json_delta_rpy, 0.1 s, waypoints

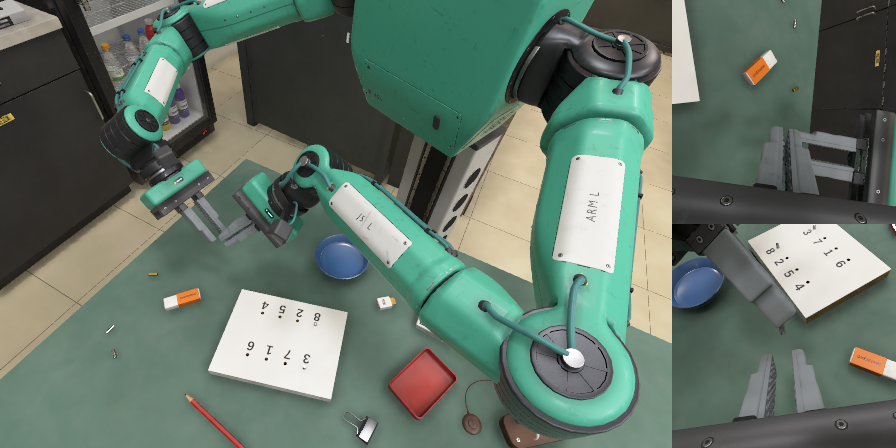R 531 -80 91, -18 70 -69, 97 25 0, 16. L 522 -35 115, 63 -42 -66, 21 -72 66, 4. Base. Camera 668 348 621, -47 -44 -77, -75 66 8

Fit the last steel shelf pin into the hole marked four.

{"right": {"position": {"x": -32.9, "y": -48.3, "z": 1.2}, "rotation": {"roll": -14.8, "pitch": -3.2, "yaw": -1.9}}, "left": {"position": {"x": 24.6, "y": 68.0, "z": 10.4}, "rotation": {"roll": 15.4, "pitch": 3.7, "yaw": 0.4}, "grip": 0.00}, "base": {"forward": 0.5, "left": 0.6, "turn_left": 0.0}}
